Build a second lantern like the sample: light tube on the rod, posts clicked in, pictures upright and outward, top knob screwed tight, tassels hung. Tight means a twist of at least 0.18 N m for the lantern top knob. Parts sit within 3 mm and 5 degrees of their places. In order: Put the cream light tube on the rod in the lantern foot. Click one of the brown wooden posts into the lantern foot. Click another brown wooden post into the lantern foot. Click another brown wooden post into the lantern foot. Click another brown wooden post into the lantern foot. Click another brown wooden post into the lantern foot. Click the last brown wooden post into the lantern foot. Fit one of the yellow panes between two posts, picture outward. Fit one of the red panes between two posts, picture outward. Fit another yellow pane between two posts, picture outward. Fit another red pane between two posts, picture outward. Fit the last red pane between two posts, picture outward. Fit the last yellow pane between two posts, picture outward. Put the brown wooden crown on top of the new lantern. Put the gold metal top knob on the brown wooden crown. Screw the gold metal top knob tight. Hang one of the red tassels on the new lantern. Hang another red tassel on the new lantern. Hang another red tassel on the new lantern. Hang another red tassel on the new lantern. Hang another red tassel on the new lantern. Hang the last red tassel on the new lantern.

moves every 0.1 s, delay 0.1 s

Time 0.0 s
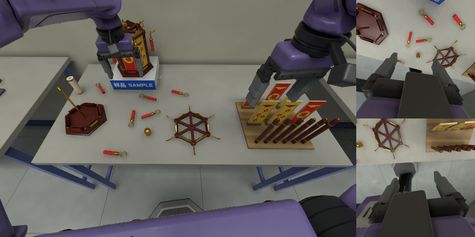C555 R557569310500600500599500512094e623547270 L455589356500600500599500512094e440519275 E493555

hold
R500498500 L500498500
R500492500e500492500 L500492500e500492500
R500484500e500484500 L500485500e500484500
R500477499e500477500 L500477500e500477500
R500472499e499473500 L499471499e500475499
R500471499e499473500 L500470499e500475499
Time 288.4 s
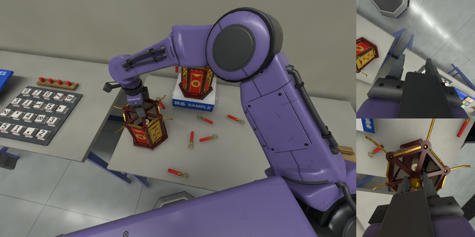C557 R463630340502600501518500402039e526535303 L382603275500600500403500476056e372572195 E486557

R500501500500475500500e508505508
R500500500500451500500
R500500500500436500500e517512518
R500500500500432500500
R500500500500432500500e518516518
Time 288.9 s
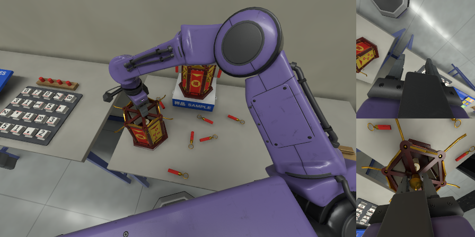C557 R463630340501600502572500431039e530538307 L382603275500600500403500476056e373572195 E486557

R500500500500432500500
R499500500500432500500e516519517
R500500500500431500500
R500500500500431500500e514521514
R500500500500431500500
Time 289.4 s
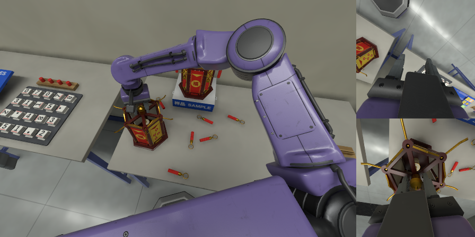C557 R463630340499600502594500535039e538546314 L382603275500600500403500476056e373572195 E486557

R500501500500432500500e511522511
R500500500500432500500e509522510
R500500500500431500500
R500500500500431500500e505524508
R500500499500431500500
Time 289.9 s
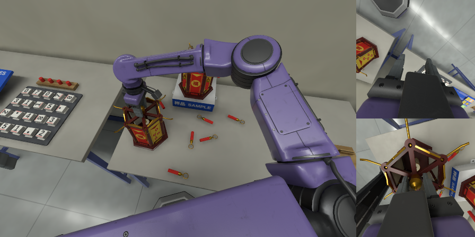C557 R462630340498600500509500600039e543555319 L382603275500600500403500476056e373572195 E486557

R501501499500432500500e505522505
R501500499501432500500
R500500500501431500500e503521503
R500499500500431500500
R500500500500431500500e500521502
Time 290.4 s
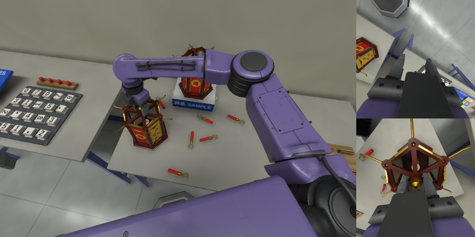C557 R462630340499600498414500551039e544565322 L382603275500600500403500476056e373572195 E486557

R500500500500432500500
R500501499500432500500e499520502
R500500500500431500500
R501500500500435500500e498518500
R501500500500456500500
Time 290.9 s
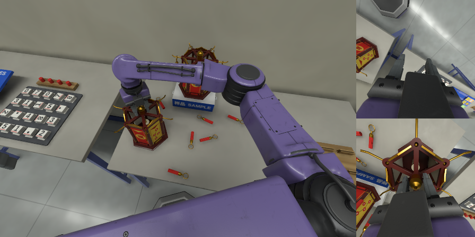C557 R462630340501600498416500446039e544574322 L382603275500600500403500476056e373572195 E486557

R500500500500480500461
R500500500
hold
hold
R500500500500504500500
R500500500500523500500e500496500
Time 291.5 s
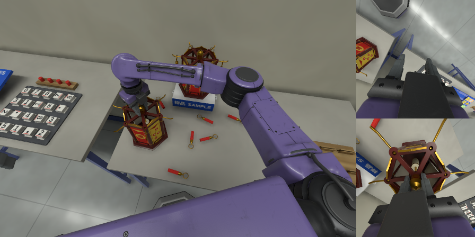C557 R463629340502600499434500425030e544576322 L382602275500600500403500476056e372572195 E486557

R500500500500545500500
R500500500500559500500e503485500
R500501500500563500500
R500501500500564500500e501484500
R500501500500564500500
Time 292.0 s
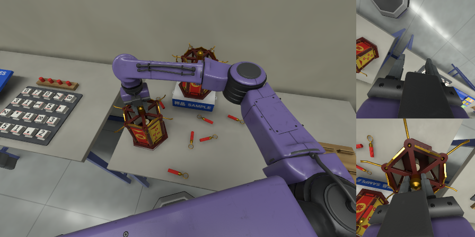C557 R463630340500600498402500482030e544572322 L382603275500600500403500476056e373572195 E486557

R500501500500564500500e500484499
R500501500500564500500
R500501500500564500500e499484498
R500501500500564500500
R500501500500563500500e498482496
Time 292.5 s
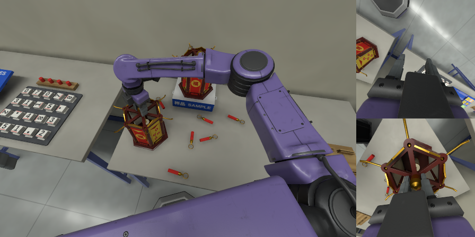C557 R462630340498600499444500583030e544562321 L382603275500600500403500476056e373572195 E486557

R500501500500563499500
R500502500500564499500e494482494
R500502500500564500500
R500502500500564500500e493482493
R500502500500564500500
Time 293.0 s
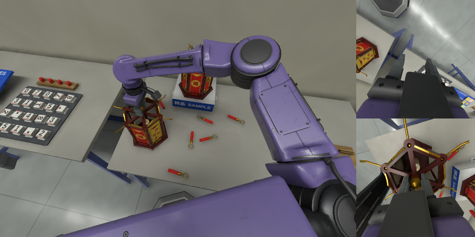C557 R462630340498600501533500594030e542555319 L382603275500600500403500476056e372572195 E486557

R501502500500564500500e490482491
R501502500500564500500
R501502500500563500500e488482488
R501502500500563500500
R501502500500564500500e485486487
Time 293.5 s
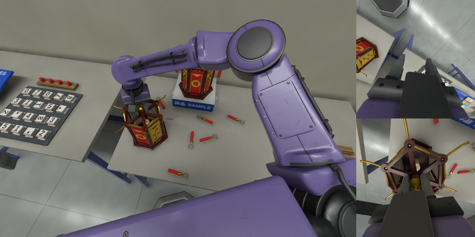C557 R462631340499600502598501519030e537545314 L382603275500600500403500476056e373572195 E486557

R500502500500562500500
R500502500500552500500
R500502500500540500500
R500502500500533500500e493495494
R500503500500531500500
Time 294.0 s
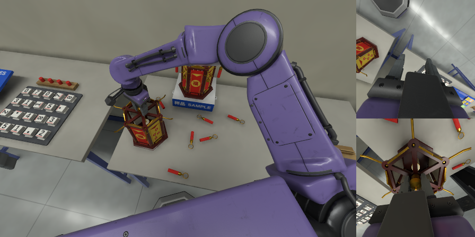C557 R462630340501600502576501435030e531539308 L382603275500600500403500476056e372572195 E486557

R500502500500531500500
R500502500500531500500
R500502500500531499500
R500502499500530500500
R499501499500521500500
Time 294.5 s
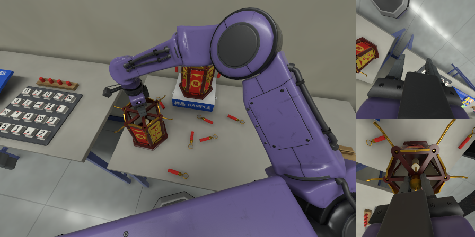C557 R463631340502600501536501407030e527537305 L382603275500600500403500476056e372572195 E486557

R500501500
hold
R500501500
hold
R500501500500501500510
R500501500500501500509
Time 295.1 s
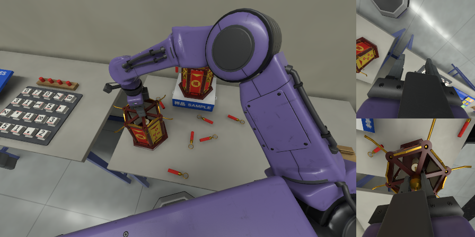C557 R463631340502600501519501402030e526536303 L382603275500600500403500476056e373572195 E486557

hold
hold
R500500500500497500500
R500500500500486500500e506504507
R500500500500473500500
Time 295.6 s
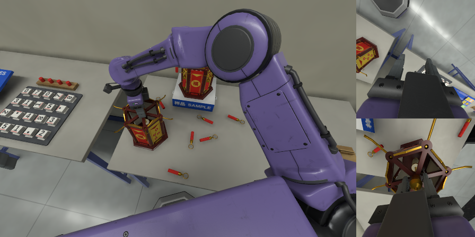C557 R463631340502600501521501402039e526536303 L382603275500600500403500476056e373572195 E486557

R500500500500465500500
R500500500500464500500
R500500500499476500500
R500499500500489500461
hold
